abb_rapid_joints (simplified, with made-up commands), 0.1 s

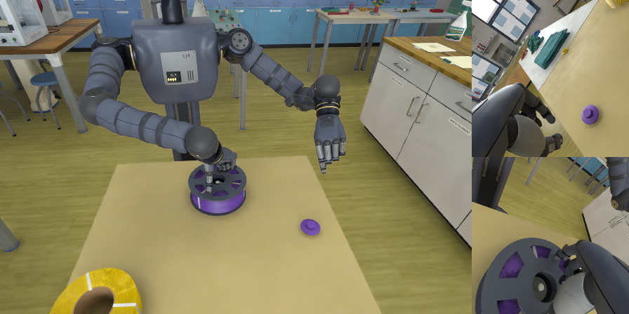R joints 84 5 -90 59 122 -88 -93, 504 49 75, 0 0 -100, -82 58 0, 73, tips 15 -13 123, 15 106 123, 6 43 74, -10 40 66, -21 39 59. L joints 37 46 -14 102 55 -70 -13, 619 320 152, 34 6 -94, -82 51 -26, 7, tips 15 -31 124, 15 -63 126, 7 -44 74, -10 -40 66, -22 -39 59. Torso joints 621. Base. Camera 1108 -57 621, -76 21 -61, 26 97 1
T_ROB_R: MoveAbsJ [84.2,5.2,-89.6,58.7,122.0,-88.4,-92.8], v10, fine, tool0;
T_ROB_R: g_MoveTo 72.7;
T_ROB_R: Set_thumb [14.6,-12.7,122.8];
T_ROB_R: Set_index [14.8,106.4,123.0];
T_ROB_R: Set_middle [6.2,43.5,73.9];
T_ROB_R: Set_ring [-10.3,40.2,65.9];
T_ROB_R: Set_little [-21.3,39.3,59.1];
T_ROB_L: MoveAbsJ [37.1,46.3,-14.0,102.2,54.8,-70.0,-12.6], v10, fine, tool0;
T_ROB_L: g_MoveTo 7.5;
T_ROB_L: Set_thumb [14.8,-30.9,124.3];
T_ROB_L: Set_index [15.1,-63.2,125.7];
T_ROB_L: Set_middle [6.6,-43.7,74.3];
T_ROB_L: Set_ring [-10.2,-40.4,65.9];
T_ROB_L: Set_little [-21.7,-39.3,59.3];
Set_torso [621.0];
Set_base [0.0,0.0,0.0];

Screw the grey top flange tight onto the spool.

T_ROB_R: MoveAbsJ [84.0,15.2,-91.0,74.4,118.4,-68.3,-65.9], v800, fine, tool0;
T_ROB_R: g_MoveTo 71.2;
T_ROB_R: Set_thumb [15.1,-12.2,123.0];
T_ROB_R: Set_index [15.7,105.6,123.6];
T_ROB_R: Set_middle [6.3,43.1,74.0];
T_ROB_R: Set_little [-21.7,39.7,59.1];
T_ROB_L: MoveAbsJ [37.4,46.2,-14.1,101.9,54.9,-70.0,-12.7], v20, fine, tool0;
T_ROB_L: Set_thumb [14.6,-31.3,124.4];
T_ROB_L: Set_index [14.9,-63.0,124.9];
T_ROB_L: Set_middle [6.5,-43.8,74.3];
T_ROB_L: Set_ring [-10.2,-40.4,66.0];
T_ROB_L: Set_little [-21.3,-39.3,59.5];
Set_torso [619.8];
